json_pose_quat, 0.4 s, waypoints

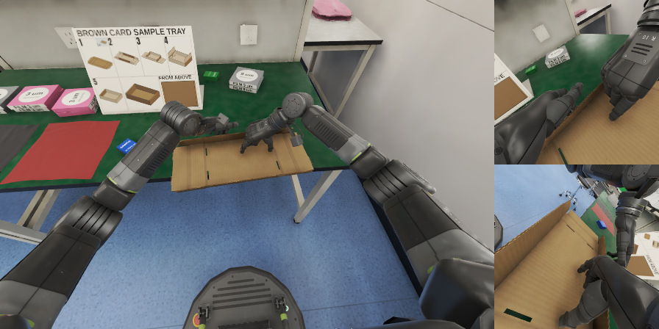R 568 -90 16, 13 1 -99, 0 100 1, 61, tips 15 -6 124, 15 97 126, 6 44 73, -10 40 65, -21 39 59. L 600 26 34, -7 -24 -97, -96 28 0, 0, tips 64 -96 80, 23 -81 105, 5 -77 110, -13 -77 105, -32 -68 91. Base. Head -6 46. Camera 147 -8 529, 57 -7 -82, -10 -99 2
{"right": {"position": [0.568, -0.090, 0.016], "rotation": [0.063, 0.001, 0.998, 0.004], "gripper": 0.061, "thumb": [0.015, -0.006, 0.124], "index": [0.015, 0.097, 0.126], "middle": [0.006, 0.044, 0.073], "ring": [-0.010, 0.040, 0.065], "little": [-0.021, 0.039, 0.059]}, "left": {"position": [0.600, 0.026, 0.034], "rotation": [0.100, 0.593, -0.795, 0.077], "gripper": 0.000, "thumb": [0.064, -0.096, 0.080], "index": [0.023, -0.081, 0.105], "middle": [0.005, -0.077, 0.110], "ring": [-0.013, -0.077, 0.105], "little": [-0.032, -0.068, 0.091]}, "base": [0.000, 0.000, 0.000], "head": [-0.101, 0.800]}

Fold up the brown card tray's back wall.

{"right": {"position": [0.567, -0.092, 0.000], "rotation": [0.059, -0.001, 0.998, 0.009], "thumb": [0.015, -0.004, 0.125], "index": [0.015, 0.098, 0.125]}, "left": {"position": [0.631, 0.029, 0.024], "rotation": [0.104, 0.588, -0.799, 0.071], "thumb": [0.065, -0.096, 0.079], "middle": [0.005, -0.083, 0.111], "ring": [-0.013, -0.077, 0.106]}, "head": [-0.104, 0.800]}
